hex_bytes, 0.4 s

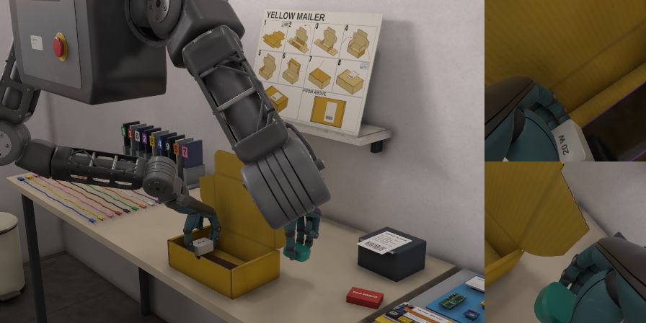R 114 563 1211, -2 100 -8, 49 8 87, 39, tips 15 19 124, 24 73 125, 6 73 125, -11 43 56. L -108 626 1385, -1 100 0, -73 0 -69, 47, tips 14 -15 124, 23 -77 125, 6 -77 125, -10 -43 56. Base. Camera 1440, 0 29 96, 100 1 0

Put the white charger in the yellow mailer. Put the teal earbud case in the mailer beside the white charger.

9A06DA83687075887EBEC8008008008008008008008008008008008008037F38BE8008008008437F38D281B80978D80F80878C813800800800800800800
